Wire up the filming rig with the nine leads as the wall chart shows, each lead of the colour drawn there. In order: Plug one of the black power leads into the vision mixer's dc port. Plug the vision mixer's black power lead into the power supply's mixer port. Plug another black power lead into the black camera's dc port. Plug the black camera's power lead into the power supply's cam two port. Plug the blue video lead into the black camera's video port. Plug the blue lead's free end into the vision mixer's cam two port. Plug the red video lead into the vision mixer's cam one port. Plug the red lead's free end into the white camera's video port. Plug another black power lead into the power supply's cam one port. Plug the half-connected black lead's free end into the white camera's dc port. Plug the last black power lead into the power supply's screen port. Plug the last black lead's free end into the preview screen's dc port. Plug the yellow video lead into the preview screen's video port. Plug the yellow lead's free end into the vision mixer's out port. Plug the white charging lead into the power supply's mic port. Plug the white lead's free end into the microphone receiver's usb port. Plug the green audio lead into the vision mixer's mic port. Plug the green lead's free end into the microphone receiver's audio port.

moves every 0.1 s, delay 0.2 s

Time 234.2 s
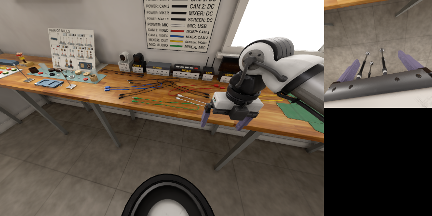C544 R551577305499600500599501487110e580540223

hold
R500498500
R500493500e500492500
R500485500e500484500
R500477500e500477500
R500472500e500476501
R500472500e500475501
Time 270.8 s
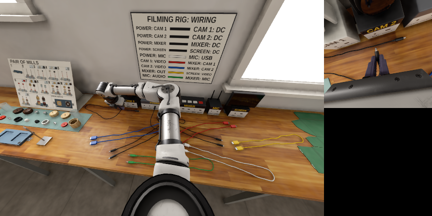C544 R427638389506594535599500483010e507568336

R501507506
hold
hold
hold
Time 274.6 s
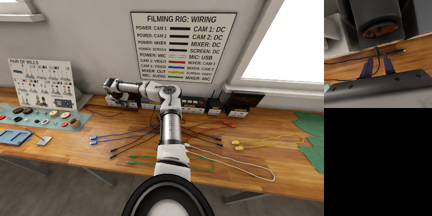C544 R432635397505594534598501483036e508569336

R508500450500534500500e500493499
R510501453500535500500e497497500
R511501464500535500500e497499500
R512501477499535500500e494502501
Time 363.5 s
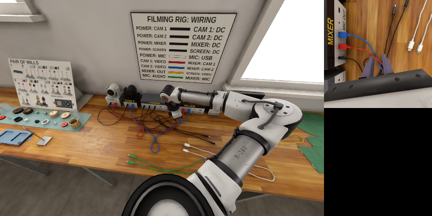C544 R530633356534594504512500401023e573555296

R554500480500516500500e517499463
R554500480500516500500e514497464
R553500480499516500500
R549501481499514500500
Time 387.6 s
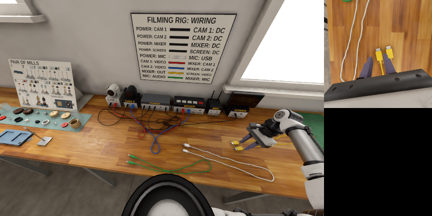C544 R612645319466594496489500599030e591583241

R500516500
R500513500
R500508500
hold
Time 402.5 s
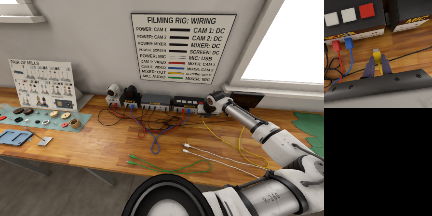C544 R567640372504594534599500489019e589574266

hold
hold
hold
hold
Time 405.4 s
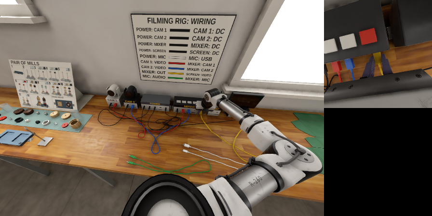C544 R570644384504594534599501487027e586577277

hold
hold
R499489496
R498478492500499500500
R494471484500494500500
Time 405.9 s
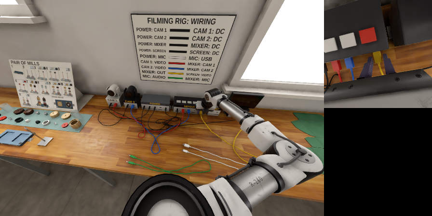C544 R570644384504594534599501487029e586577277

R488475476499486500500e506486478
R479485465499477500500e508492469
R474495456499470500500e509501462
R471501450499466500500e508507460
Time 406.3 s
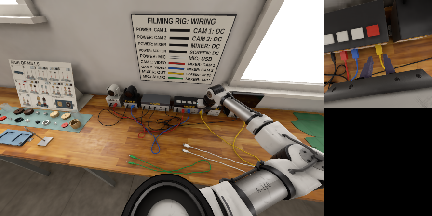C544 R567634378501594534600501495029e588573271

R470502448499465501500e506506460
R469502448499465501500e504507463
R470501448499465501500e502506466
R470501448499465501500e501507468
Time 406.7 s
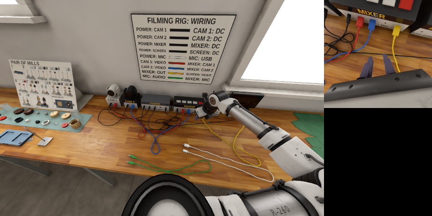C544 R556633360487594531593500538029e591573256

R471502448499465501500e500510470
R472500450500466501500e499508473
R475502453500469501500e498506476
R482509467499478501500
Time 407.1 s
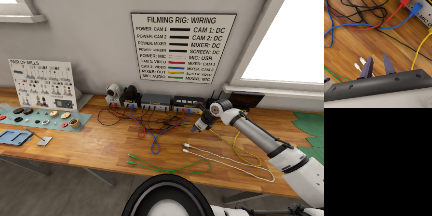C544 R544632340474594522565500576029e591576242

R490515483499488501500
R497513495
hold
hold
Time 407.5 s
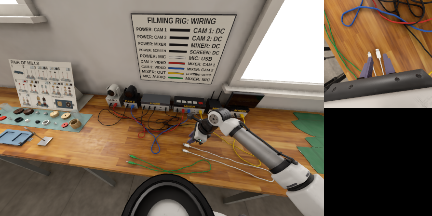C544 R537635326468594513538500592029e591579235

hold
R499510501
R499520501500499500500
R498527501500498500500
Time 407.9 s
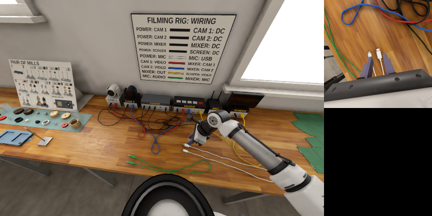C544 R537637326468594513537500593029e591580235

R499527501
R499523501
R500519501e500505501
R500515500e499504503
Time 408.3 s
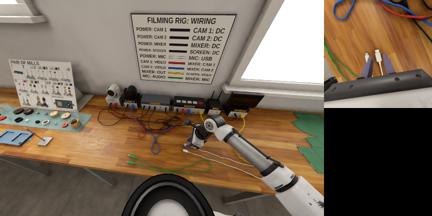C544 R536647326467594512536500593029e590585236

R500513500
R500508500
hold
hold
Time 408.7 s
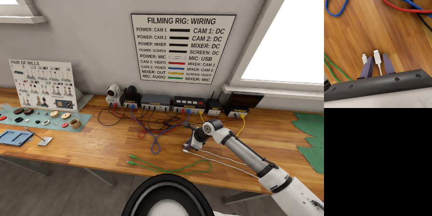C544 R536652327468594513536499593029e590588237

R502507499
R503507499
hold
R503507499
hold
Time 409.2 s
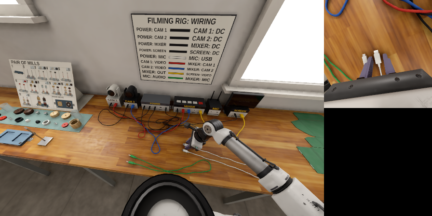C544 R536652327467594513536499593029e590588236

hold
R504505498
R506504498
R507505498
R507507498
hold
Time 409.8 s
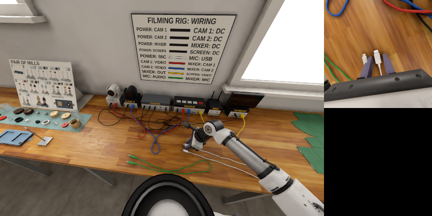C544 R536652326467593513535499594029e590588236

R506508498
hold
hold
R506506498498500498487
R506505498498500498471
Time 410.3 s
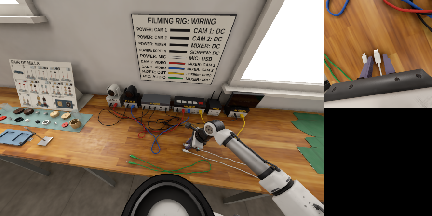C544 R536652327466593514535499594029e590589235

hold
hold
hold
R502503498
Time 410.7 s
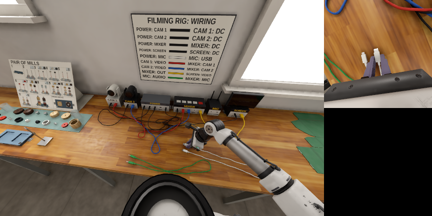C544 R537652326467593513535499594015e590588236

R502493498
R502481498
R500470500
R497466502500502499500e502481502
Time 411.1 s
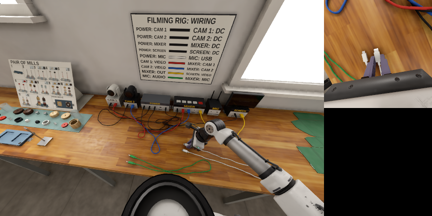C544 R538650326467594512535500594015e590588235

R490468511500507500500e502481513
R483472521500514500500e503481522
R475483531501520500500e503486533
R469493536501525500500e501491542
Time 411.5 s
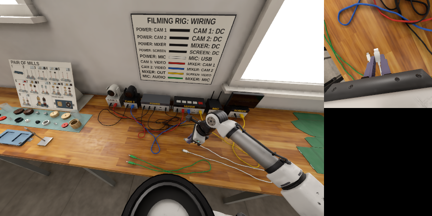C544 R535638328469594514541500591015e591581237

R467499539501527500500e498491549
R467500539502528500500
R468500539502527500500
R468498540502527500500
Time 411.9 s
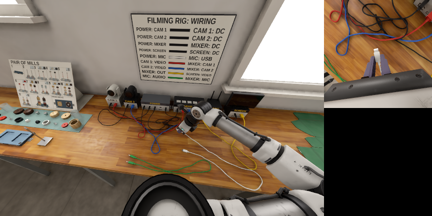C544 R524634343475594523569500572015e591575253

R468499540502528500500
R468500539502528500500
R468500539502528500500
R468499538502527500500
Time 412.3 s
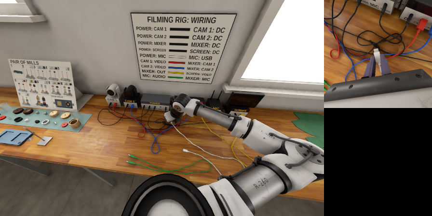C544 R510633358486594532591500542015e586572276

R467499538502527500500e464497556
R469501537501526501500e462497551
R477509536501521501500
R486518532501515500500
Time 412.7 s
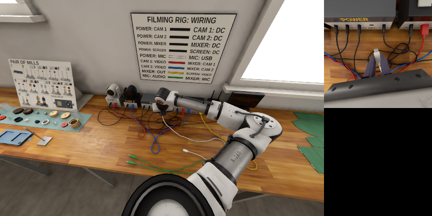C544 R498634373498593536600500506015e574572298

R494522525
R499520517501503500500
R502512508
R501505502
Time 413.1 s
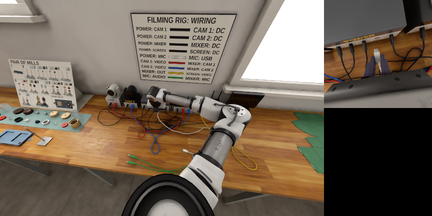C544 R492641385505593536599499488015e563575312

hold
hold
R504501504
R508502509500500501500
R508502512
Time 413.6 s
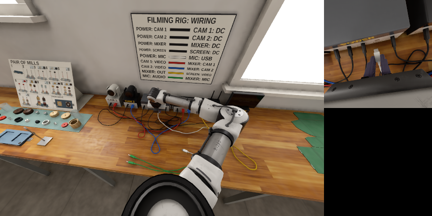C544 R493643386505593536599500487015e562577313

R504500511500500501500e498499502
R500500507
hold
R500500500
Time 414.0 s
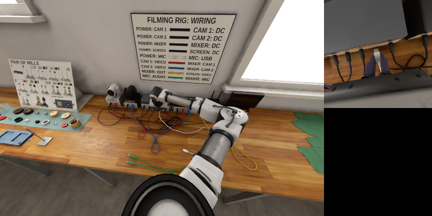C544 R495643390504593536599501487015e562578312

hold
hold
hold
R501501503
R502501507
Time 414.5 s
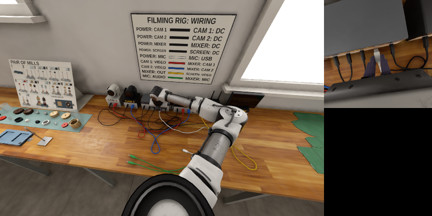C544 R495644391504593536599501487015e562578313

R502501509
R501500510
R501500511
R501500512
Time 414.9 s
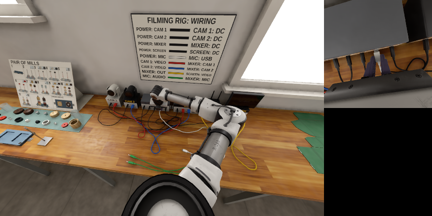C544 R496644393504593536599501487015e561578314

R501500511
hold
hold
R501500509
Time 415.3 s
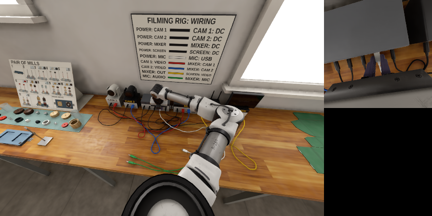C544 R496644395504594534599501487015e560578315

R501500511
hold
hold
R501500508
R500500505
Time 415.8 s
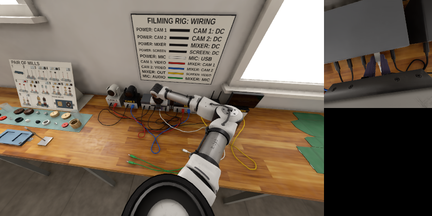C544 R496644395504594533599500487015e560578315

R500501502
R500500499e503496498
R500500499e502497498
hold
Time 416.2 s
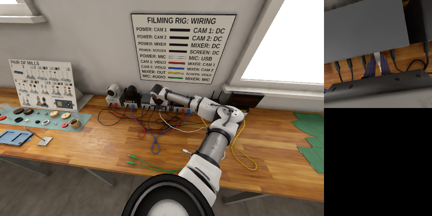C544 R496644394504593535599501487015e560578314

hold
R500500499500500500512
hold
hold
hold
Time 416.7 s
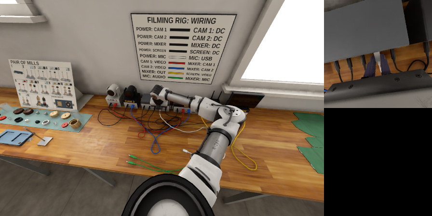C544 R496644394504593536599501487015e561578314

hold
hold
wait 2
R499489496
R499479492500499500500
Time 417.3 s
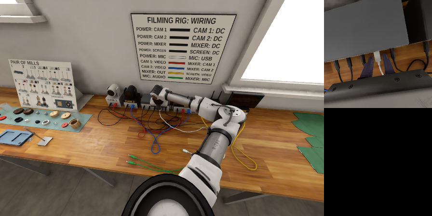C544 R496644394504593536599501487027e561578314

R503472485499496500500
R508474479499491500500e518485482
R515483468499484500500e529488469
R521494458499478500500e536495458
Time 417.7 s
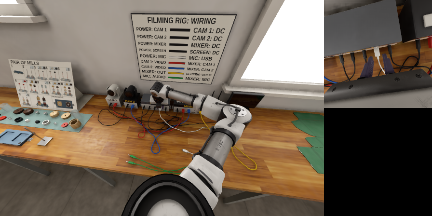C544 R496636390502593536600501491027e563575312

R524501452498475500500e537501451
R525502451499474500500e534502447
R525503451498474499500
R524501451498474500500
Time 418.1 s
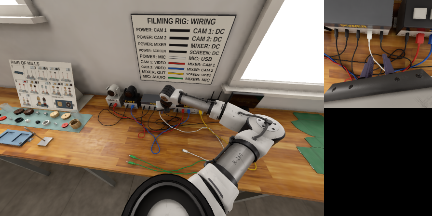C544 R504632373492593535598501521027e576571297

R524501450498473500500
R524501450499473500500e518505442
R525501450499474500500e514504441
R524501450498474500500
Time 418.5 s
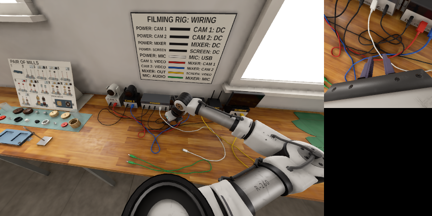C544 R514631354481593530584500554027e587573274

R525502450498474500500
R525502450499474500500
R524500452499475500500
R522501456499477500500e496503453
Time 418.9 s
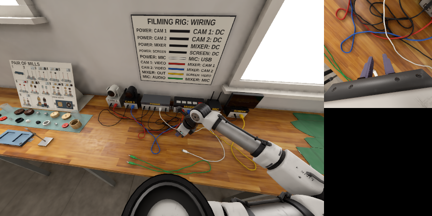C544 R524634334472594521560500580027e591577251

R515508470498484500500
R508513484499492500500
R503510495499497500500
hold
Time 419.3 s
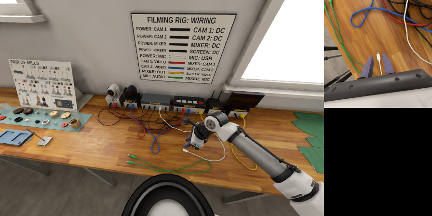C544 R531634319468594513537500593027e590578232

R501501500
hold
hold
R501510500500502500500
R501520499500503500500
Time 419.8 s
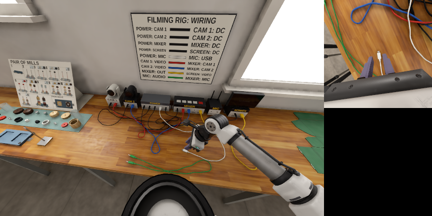C544 R532636318468594512535500594027e590580230

R502527499500504500500
R502527499500503500500
R502523499500502500500e499509496
R501519499e499506499
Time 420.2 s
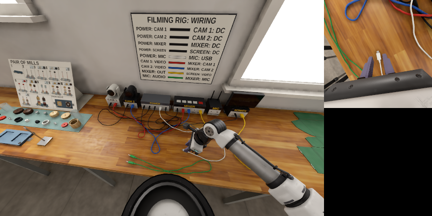C544 R532644318468594513539500592027e590583229

R501516500
R500514500
R500508500
hold
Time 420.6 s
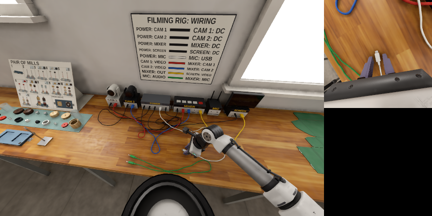C544 R533651318468594514540500592026e589587229

R500507500499501500497
R500507500499501500497
hold
R500507500499500500500
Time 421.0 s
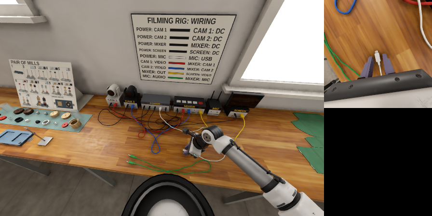C544 R533652318469594515540499592027e589588228

hold
hold
R500505500499500500487
R500504500499500500474
hold
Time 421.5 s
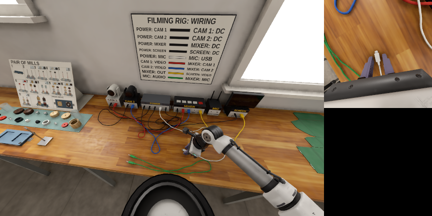C544 R533651318469594514540499592018e589588229

R499502499
R498493499
R498482499
R499471500
R502466502500501500500e501483501
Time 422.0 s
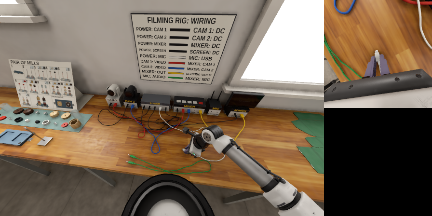C544 R533651318469594514540500592012e589587228

R510467509500506500500e501482502
R520471517500512500500e501484503
R531482527500519500500e502489504
R539492534501524500500e503493508
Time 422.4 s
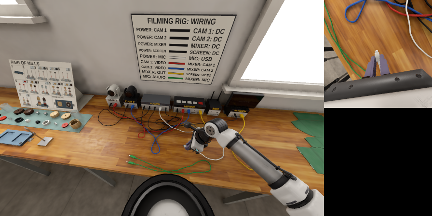C544 R534639319469594515543500590012e590582229

R543499537501526500500e502495511
R544500537501527500500
R545500537501527499500
R545500537501527499500
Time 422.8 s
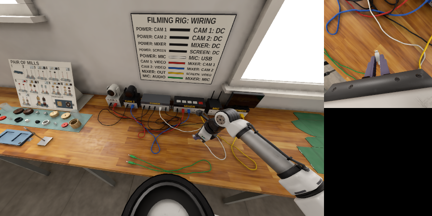C544 R548634331474594523568500574012e590577232

R545499537501527499500
R545499537501527499500e502495523
R545499537501527499500e501492525
R546500536501527499500e500492529
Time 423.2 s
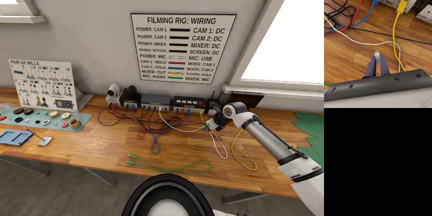C544 R566634346484594531590501544012e591577239

R546501536501527499500
R544500536501526499500
R534509533501520499500
R523518530501513499500
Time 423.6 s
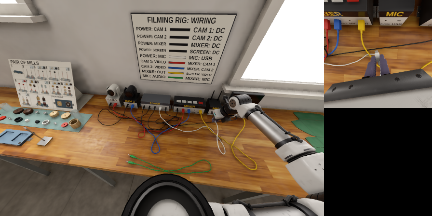C544 R585633360497594534600501508012e591574250

R512523524e497508524
R505520517e497507518
R501512508
R500505502500500500500
